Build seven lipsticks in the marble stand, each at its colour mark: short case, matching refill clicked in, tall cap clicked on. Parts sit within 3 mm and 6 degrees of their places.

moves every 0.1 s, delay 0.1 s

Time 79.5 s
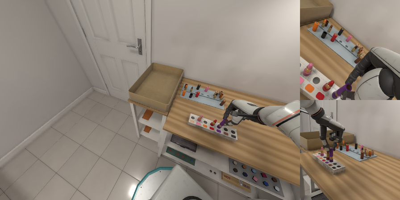C549 R607623322502600504534496594004t523549676i523585679m509564589r485561579l469559572e538531209

R500509499
R500507499
R500505499
R500504500
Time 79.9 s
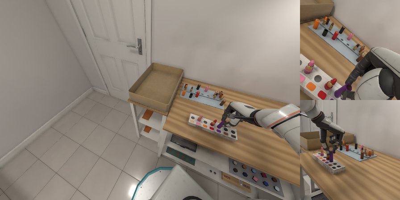C549 R607627322502600504534496594004t523549676i523585679m509564589r485561579l469559572e539531210

R500505499
R499506499
hold
hold
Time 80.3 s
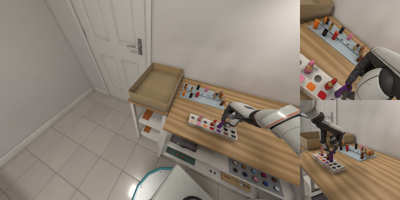C549 R607628322502600504534495594004t523549676i523585679m509564589r485561579l469559572e539531211

hold
R500502499t501510497i501489496
R500499499t500499500i500499500
R500499499i500501500
R500499499t500499500i500502500
Rt500499500i500502500
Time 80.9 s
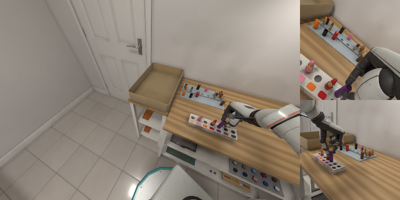C549 R607627322502600504534496594007t522547676i523587679m509564589r485561579l469559572e539531210

Rt500498500i500502500
Rt500491500i499509500m500498506r500497504l501498505
Rt500488500i499511499m500499506r501495505l500498504
R500494499t500491500m500498511r500499507l501497508
R500488500t499496500m500500506r500499504l501499505
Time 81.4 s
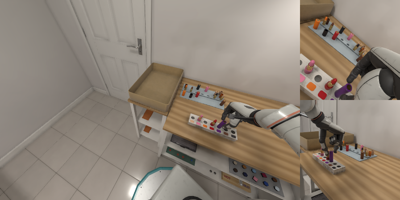C549 R607627322502600504534496594021t522537676i522597678m509563594r486557584l469557576e539531210

R499484505i499500500r500500503
R497485513500502500500m500500503r500500503l500500502
R493491526500505500500r500500503l500500502
R489498538500508500500m499500503r500500503l500500502
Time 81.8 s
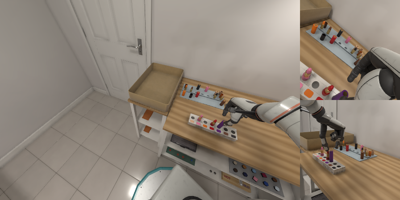C549 R606621326502600504536496593024t521535676i521598678m509562601r486557589l469556581e539531210

R488502544500510500500m499500503r500500503l501500503
R487502546500511500500m500500503r500500503
R487502547501512500500m500500503r500500503
R486503548501512500500
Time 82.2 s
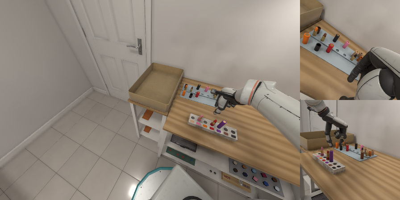C549 R601622345502600502550498587024t521535676i521598678m509561604r486557593l470556584e547530220

R486503548501512500500
R486503549501513500500
R486503548501513500500
R487503548501512500500
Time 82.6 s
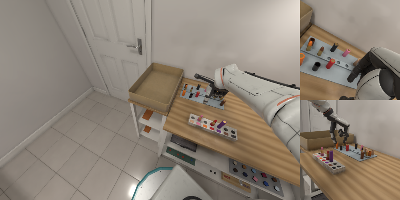C549 R595623366501600501566498575024t521535676i521598678m509561605r486557594l470556584e553531238

R487503548501512500500
R487503549500512500500
R486503548500512500500
R486503548501512500500
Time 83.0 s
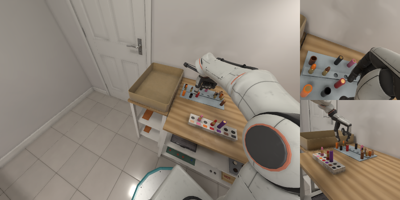C549 R590625385500600500577500563024t521535676i521598678m509561605r486557594l470556584e554538260

R487502545501512500500
R488502542501511500500
R490502538501509500500
R490502536501507500500
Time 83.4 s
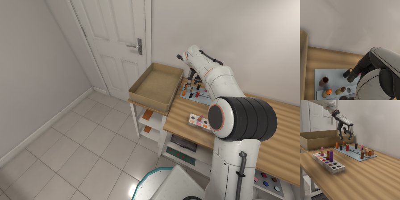C549 R584626407500600500589500546024t521535676i521598678m509561605r486557594l470556584e552552281

R492502530500504500500
R494502520
R497502510501500500500
R499500503
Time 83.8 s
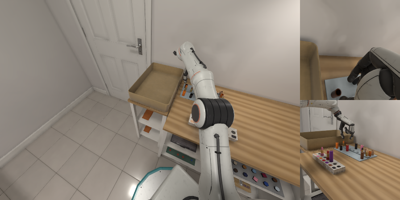C549 R578629419499600499591501542024t521535676i521598678m509561605r486557594l470556584e549571297

R500499500
hold
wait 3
R500498498
hold
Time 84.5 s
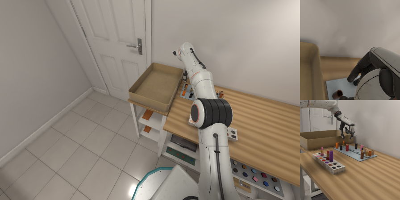C549 R578629420499600500591500542024t521535676i521598678m509561605r486557594l470556584e549572297

hold
hold
R500505498t500503500i500496500
R500513497t500504500i500495500
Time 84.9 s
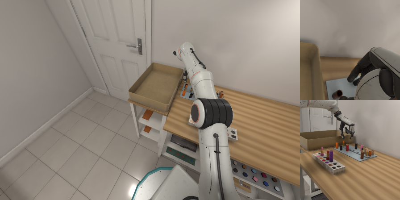C549 R578629420499600501591500542023t521535676i521598678m509561605r486557594l470556584e549571297

R499520497t500504500
R499522498t500504500i500495500
R500519499t500503500i500495500
R500512499t500503500i500495500
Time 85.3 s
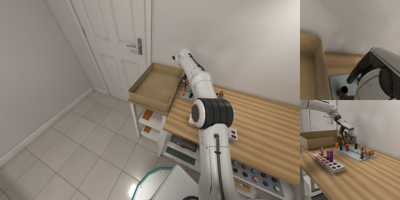C549 R578638419499600500591501542016t521540676i522593678m509561605r486557594l470556584e549571297

R500504498t500504500i500495500
Ri500495500
Rt500504500i500495500
Rt500504500i501494500
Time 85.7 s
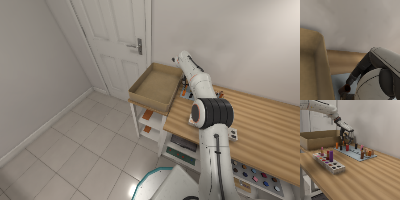C549 R578641419499600500591500542009t522544676i522587678m509562605r486557594l470556584e549571297

Ri501494500
Rt500502500i500496499
Rt501507498i501493497m500500497r500500497l500500498
Rt501512496i502489495m500499495r500500496l501500496
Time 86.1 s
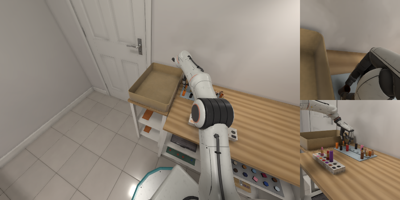C549 R578641419499600500591500542007t522545677i522584679m509562606r486557594l470556584e549571297

R500498499t501513496i502489496r500500496
R500492499t501513496i502488496m500500495r500500496l501501496
R500483498m500500495r500500496l501501496
R501470496500499500500r500501496
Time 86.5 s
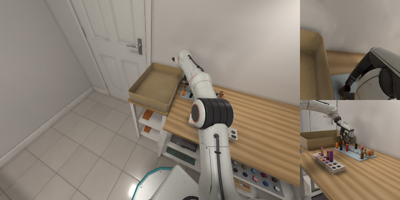C549 R578639419499600500591500542005t522546676i523583678m509561599r486557588l470557579e549571297

R502460494500498500500t501512497m500500496r500501496l500501497
R505461487500496500500m500500496r500501496l500501497
R508469478500495500500
R511480468500495500500m500500496r499501496l500501497
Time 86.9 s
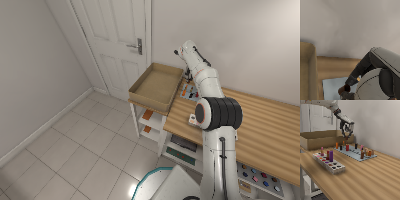C549 R579624416500600501589500546005t522546676i523583678m509562594r486558583l470558575e550565293

R513489461500495500500
R516494455500494500500m500501497r499502498
R517494451500494500500
R518493449500494500500m500502498r500502499l500501499
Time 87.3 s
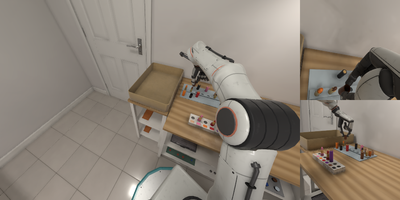C549 R587619401500600501585500552005t522546676i523583678m509562591r486559580l469559573e553547275

R517494450499493500500
R517495451499494500500
R518494450499494500500
R518494450499494500500
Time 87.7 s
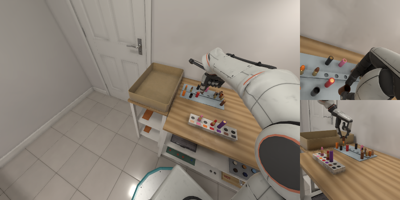C549 R595617377500600502579499561006t522546676i523583678m509564589r486560580l469560572e554535254

R518494450499493500500
R517494451499493500500
R517494451500494500500
R517494451500494500500
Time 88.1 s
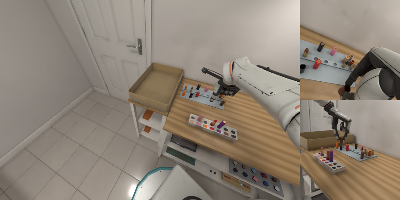C549 R603614356501600502572498569006t522546676i523583678m509564589r486560580l469560572e552530234

R517494451499494500500
R518494452499494500500
R518495452499494500500
R516497456499494500500
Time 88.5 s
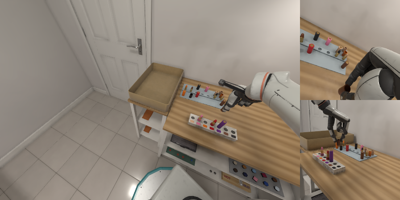C549 R610612335501600503565497576006t522546676i523583678m509564589r486560580l469560572e546530217

R513501463499495500500
R510514472499495500500
R507529480498495500500
R505538488498496500500
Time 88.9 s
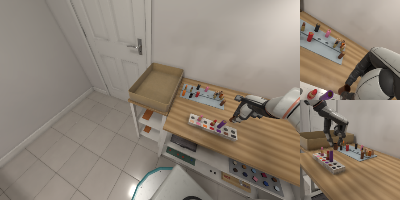C549 R615616321501600503559497581006t522546676i523583678m509564589r486560580l469560572e539531209

R502538493t502513497i501488497r499501499
R501528496
R500517498
R500508500
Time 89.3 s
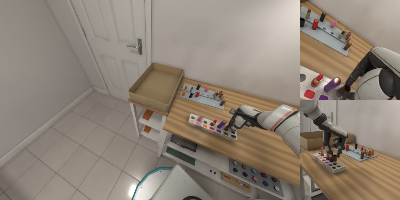C549 R616630318501600501556499583006t522547676i522584679m509564589r485561579l469560572e540531212

hold
hold
hold
R500499499
R500499499500499500500
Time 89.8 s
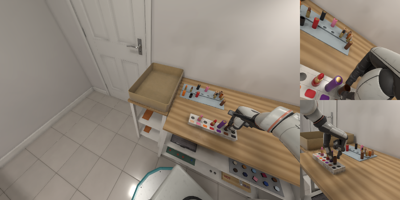C549 R616632318501600501556498583005t522547676i522584679m509564589r485561579l469560572e541530213

R500500500
hold
hold
hold
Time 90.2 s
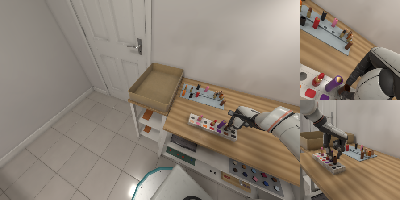C549 R616632318501600501556498583005t522547676i522584679m509564589r485561579l469560572e541530213

R500500499501500500500
R500502498
R500503498501500500500
R500504499
R500504499
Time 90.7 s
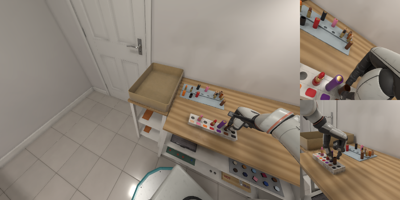C549 R616633318501600502556498583005t522547676i522584679m509564589r485561579l469560572e540530213

R500505499
R500505499
R500505499
R500504499t500511497
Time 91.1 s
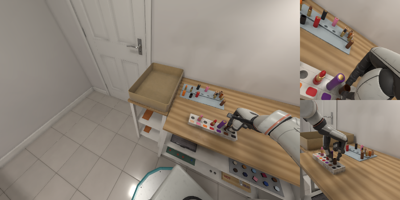C549 R616635318501600502556497583005t522547676i522584679m509564589r485561579l469560572e541530213

R500504499
R500505500
R500505500
R500503499
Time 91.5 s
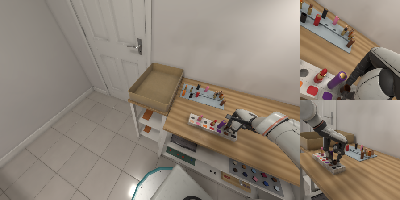C549 R616637318501600502556497583005t522547676i522584679m509564589r485561579l469560572e542530214

R500501499
hold
hold
Rt500507498i501492497
R500499499t500501500i500499500
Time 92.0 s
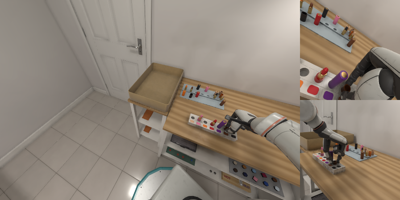C549 R616638318501600502556497583005t522547676i522584679m509564589r485561579l469560572e542530214

Rt500499500i500501500
Rt500499500i500501500
R500499500t500498500i500502500
Rt500497500
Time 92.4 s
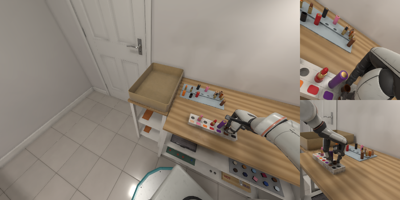C549 R616638318501600502556497583008t522546677i522586679m509564589r485561579l469560572e542530214

Rt500493500i499509500m500498504r500498503l501498503
R500499499t500489500i499512499m500497506r500498505l500499505
R500493499t500492500i499510499m500498510r501495507l500498504
R500485500t500496500m500500506r500498508l501498507
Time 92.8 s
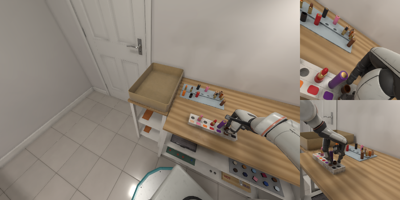C549 R616638318501600502556497583018t522539677i522594679m509562593r485559582l469558574e542530214

R499471503500499500500i500501500m500500504r500500506l501499505
R498461508500498500500m500500503r500501505
R495462518500497500500r500500503l500500502
R491470529499497500500m500500503r500500503l500500502
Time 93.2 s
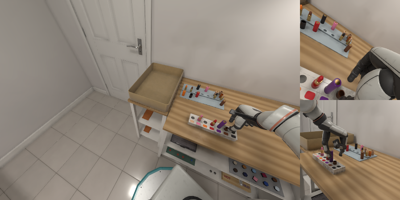C549 R615626320502600503555497584024t521535677i521599678m509561599r486558590l469557581e539531211

R487483540499496501500m499500503
R485495547500496501500m499500503r500500502l501499502
R483503551500496501500m500501503l501499501
R483505551500496500500l501499501
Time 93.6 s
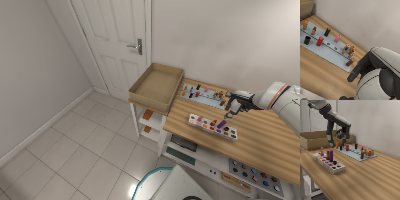C549 R611618333501600501551498586024t521535677i521599678m509561602r486557593l469557583e546530218

R483506552501495500500m500501502
R483507553502495500500
R483507552502496500500
R482506552502496501500
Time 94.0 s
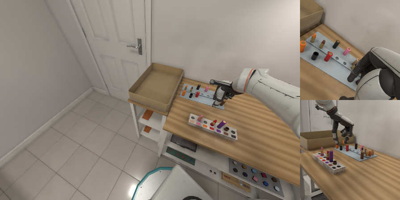C549 R603621358501600500544500590024t521535677i521599678m509561605r486557594l470556584e554530234

R483506551502496501500
R483506552501496500500
R483506551501496500500
R483506552502495500500
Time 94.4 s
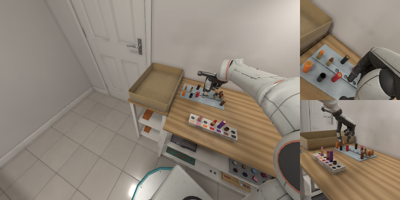C549 R596624381500600499539501592024t521535677i521599678m509561605r486557594l470556584e558535253

R485506546
R487505539502498501500
R490504528
R495504516502499500500
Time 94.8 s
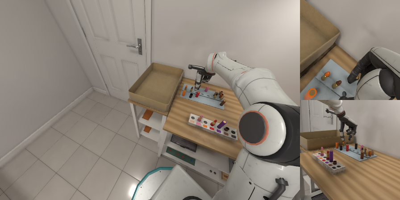C549 R589626401500600499534501594024t521535677i521599678m509561605r486557594l470556584e560544270

R498501506
R500500501
hold
hold
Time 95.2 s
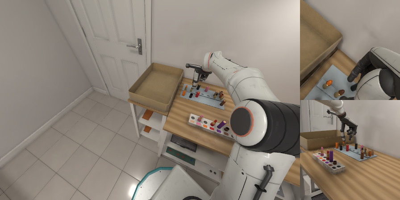C549 R587628406500600500533500594024t521535677i521599678m509561605r486557594l470556584e560546273

R500505499t500502500i500498500
R500513499t500505500i500495500
R500520498t500505500
R500521498t500505500i500495500
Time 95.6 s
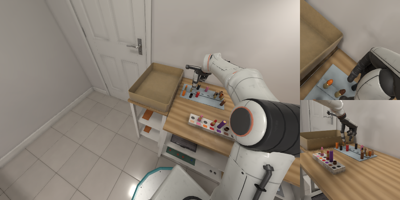C549 R588631406500600500533500594022t522537677i522598678m509561605r486557594l470556584e560547274

R500517498t500504500i500495500
R500511499t500504500i500495500
R500504499t500504500i500494500
Rt500504500i500494500
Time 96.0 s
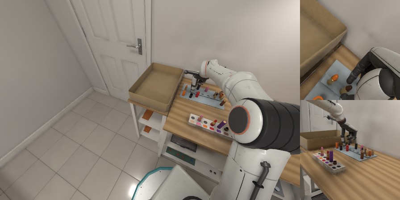C549 R588638406500600500533500594013t522542677i522591678m509562605r486557594l470556584e560548275

Rt499504500i500494500
Rt499504500i500494500
Rt500504500i501494500
Rt500505500i501494500
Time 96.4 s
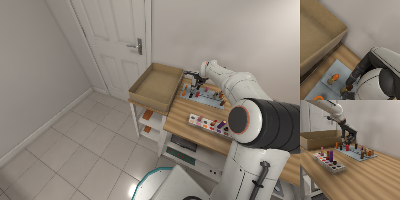C549 R588639406500600500533500594005t521547677i522584679m509562605r486557594l470556584e560548275

Rt501503499i501496499
Rt501509497i501490496m500500497r500500497l500500498
Rt501515495i502485494m500499495r500500496l501500496
Rt502518494i503483494r500500496l501501496
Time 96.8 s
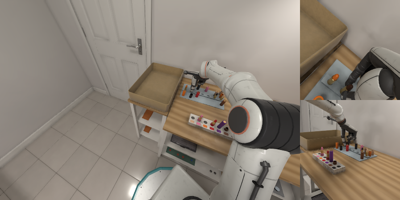C549 R588639406500600500533500594002t521548677i523581678m509562605r486557594l470556584e560548275

R500498499m500500495r500500496l501501496
R500492499m500500495r500500496l501501497
R500484498t501517495r500501496l501501497
R502472492i502483494m500500496r500501496l500501497
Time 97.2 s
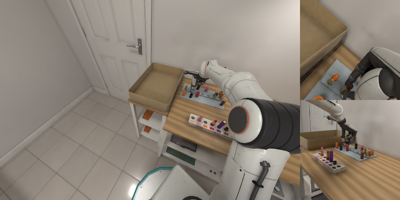C549 R588638406500600500533500594000t522550676i523581678m509562598r486557588l470557579e560548275

R505465484m500500496r500501496l500501497
R510468470
R514478457m500500496r500501496l500501497
R517486450
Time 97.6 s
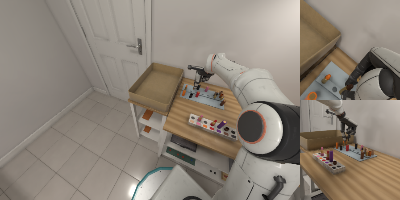C549 R590626399500600501533499594000t521550676i523581678m509562594r486558583l470558575e560542267

R517492447m500501497r499501497
R517496446499500500500
R517496446m500502498r499502499
R517496447499500500500
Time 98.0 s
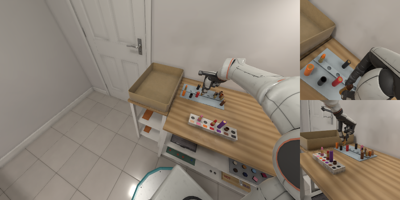C549 R596622381500600502533498594001t521550676i523581678m509562591r486559580l469559573e558534249

R517496447
R518496446499500500500
R517496447
R517496447
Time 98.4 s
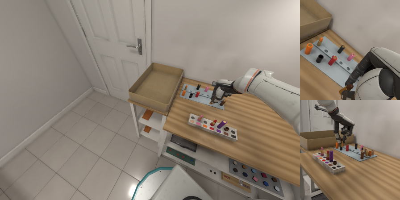C549 R604620356501600503533497594001t521550676i523581678m509564589r485560580l469559573e553530231

R518497447
R518499447
R517503448
R514511456
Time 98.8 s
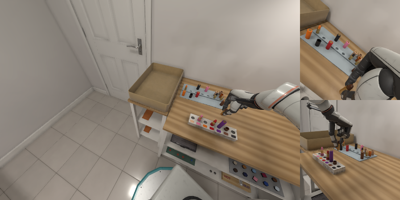C549 R611619333501600503533497594001t521550676i523581678m509564589r485560580l469559573e545530218

R511518467
R506519481
R503515492
R501508498
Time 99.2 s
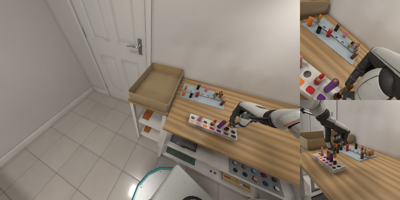C549 R616625319501600503533497594001t521550676i523581678m509564589r485560580l469559573e540530214

hold
R500500499
hold
hold
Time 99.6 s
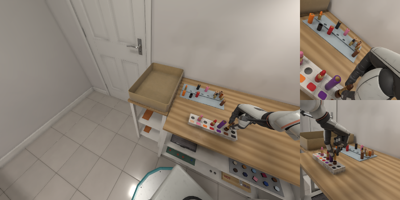C549 R616627318501600502533498594001t521550676i523581678m509564589r485560580l469559573e541530215

R500501498502500499500
R500502498504500498500
R500503498
R500503499
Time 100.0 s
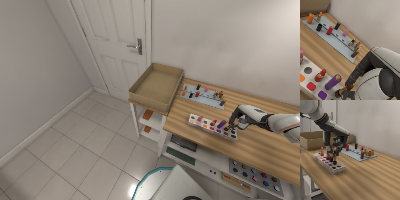C549 R616628318503600505533495594001t521550676i523581678m509564589r485560580l469559573e540530214

R500503499
R500504499
R500504499
R500503500
